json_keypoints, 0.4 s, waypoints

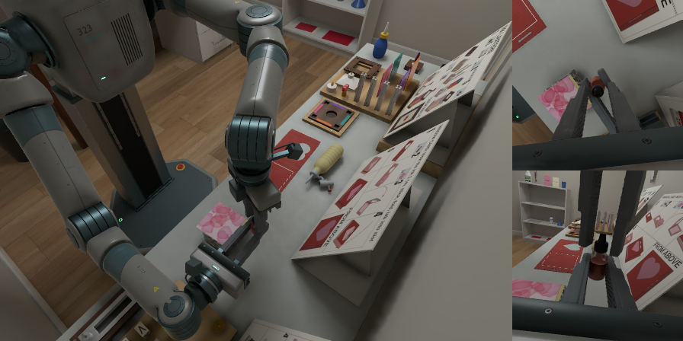R 687 -110 119, -1 100 -8, 100 1 0, 23. L 686 -119 159, 0 0 -100, 92 -39 0, 33. Base. Camera 912 -397 778, -39 49 -78, 80 60 -2
{"right": {"points": [687.6, -229.2, 128.8, 665.0, -109.8, 118.6, 708.3, -109.4, 118.8]}, "left": {"points": [685.6, -119.8, 279.0, 710.3, -129.7, 159.0, 661.5, -108.8, 159.0]}, "base": [0.0, 0.0, 0.000]}

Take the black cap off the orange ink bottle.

{"right": {"points": [687.5, -229.4, 128.6, 667.8, -110.0, 118.5, 705.2, -109.6, 118.6]}, "left": {"points": [685.6, -120.3, 278.8, 705.6, -128.1, 158.8, 666.0, -111.1, 158.8]}, "base": [0.1, 0.0, 0.000]}
